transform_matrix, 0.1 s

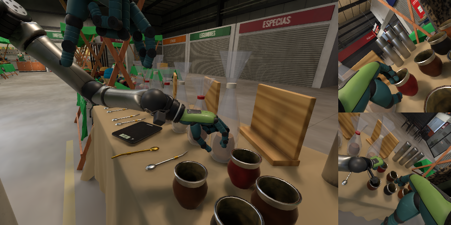R 523 -70 371, 0 0 -100, 94 35 0, 96, tips 15 -12 123, 24 105 124, 6 106 125, -10 40 67, -21 39 59. L 740 108 132, 46 1 -89, -89 -2 -46, 28, tips 15 -25 124, 24 -69 125, 7 -68 125, -10 -40 66, -22 -39 59. Camera 642 -323 371, -9 95 -31, 100 10 1
right matrix: -0.350 0.937 0.000 0.523 0.937 0.350 -0.001 -0.070 0.000 -0.001 -1.000 0.371; gripper: 0.096; thumb: 0.015 -0.012 0.123; index: 0.024 0.105 0.124; middle: 0.006 0.106 0.125; ring: -0.010 0.040 0.067; little: -0.021 0.039 0.059
left matrix: 0.022 -0.886 0.464 0.740 -1.000 -0.018 0.011 0.108 -0.001 -0.464 -0.886 0.132; gripper: 0.028; thumb: 0.015 -0.025 0.124; index: 0.024 -0.069 0.125; middle: 0.007 -0.068 0.125; ring: -0.010 -0.040 0.066; little: -0.022 -0.039 0.059

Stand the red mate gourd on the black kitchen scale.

right matrix: -0.350 0.937 0.000 0.523 0.937 0.350 0.000 -0.070 0.000 0.000 -1.000 0.371; middle: 0.005 0.106 0.125
left matrix: 0.131 -0.878 0.460 0.762 -0.991 -0.115 0.063 0.107 -0.002 -0.464 -0.886 0.133; little: -0.021 -0.039 0.058
